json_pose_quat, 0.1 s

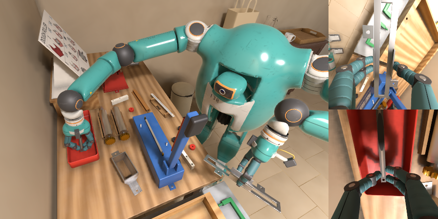R 591 -394 43, 8 -4 -100, -86 50 -9, 7, tips 0 -12 145, 12 12 147, -12 12 146. L 397 164 157, 40 -8 -91, 92 0 40, 39, tips 0 28 145, 12 -27 146, -12 -27 147. Base. Camera 766 90 654, -63 -39 -67, -58 81 7
{"right": {"position": [0.591, -0.394, 0.043], "rotation": [0.023, -0.498, 0.866, -0.039], "gripper": 0.007, "thumb": [0.000, -0.012, 0.145], "index": [0.012, 0.012, 0.147], "middle": [-0.012, 0.012, 0.146]}, "left": {"position": [0.397, 0.164, 0.157], "rotation": [0.172, 0.696, 0.687, 0.117], "gripper": 0.039, "thumb": [0.000, 0.028, 0.145], "index": [0.012, -0.027, 0.146], "middle": [-0.012, -0.027, 0.147]}, "base": [0.000, 0.000, 0.000]}

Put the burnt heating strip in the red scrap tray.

{"right": {"position": [0.591, -0.394, 0.025], "rotation": [0.027, -0.496, 0.867, -0.037], "gripper": 0.000, "thumb": [0.000, 0.000, 0.139], "index": [0.012, 0.001, 0.142], "middle": [-0.012, 0.002, 0.142]}, "left": {"position": [0.397, 0.164, 0.158], "gripper": 0.024, "thumb": [0.000, 0.011, 0.140], "index": [0.012, -0.014, 0.142], "middle": [-0.012, -0.014, 0.143]}}
